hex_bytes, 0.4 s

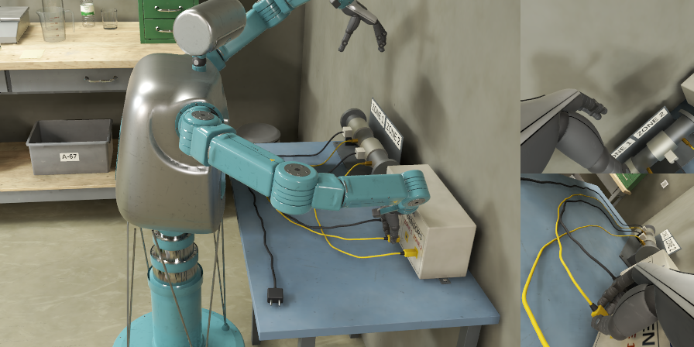R 355 896 1381, 12 99 2, -12 -1 99, 12, tips 16 31 124, 21 59 125, 3 58 126. L 305 540 1813, 0 100 0, -99 0 -12, 96, tips 15 12 123, 21 -106 124, 4 -106 125. Base. Camera 953, 1 47 88, 100 -3 0

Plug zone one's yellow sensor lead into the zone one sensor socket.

7D98038087FA7F4794FFF800800800800800800800800800800800800800800800000800800800800800800800800800800800800
